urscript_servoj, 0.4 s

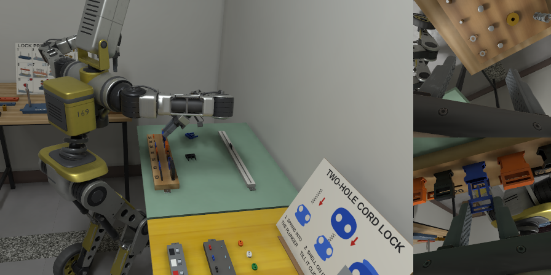R joints 91 48 -107 110 -51 73 -94, 295 -114 93, -54 39 -75, -59 -81 0, 31. L joints 89 78 -69 103 -85 110 -54, 381 410 223, 0 0 -100, 98 17 0, 70. Torso joints 335. Base. Camera -660 -1143 790, 69 57 -45, 66 -74 7
servoj([1.5945, 0.8438, -1.8721, 1.9261, -0.8954, 1.2710, -1.6452]) # right
rq_move(184) # right
servoj([1.5585, 1.3679, -1.2095, 1.8043, -1.4863, 1.9115, -0.9447]) # left
rq_move(94) # left
set_torso([0.335])
set_base([0.000, 0.000, 0.0000])

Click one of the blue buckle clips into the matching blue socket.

servoj([1.5843, 0.8428, -1.8762, 1.9274, -0.9061, 1.2591, -1.6458]) # right
rq_move(255) # right
set_base([0.000, 0.000, 0.0003])
